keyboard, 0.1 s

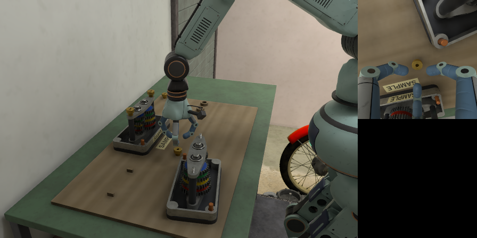R -9 524 880, 0 100 -1, -91 0 -41, 38, tips 0 -27 132, 23 14 132, -23 13 132. Base. Camera 1353, 0 45 89, 100 1 0

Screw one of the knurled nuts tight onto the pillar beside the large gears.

> f12 x1
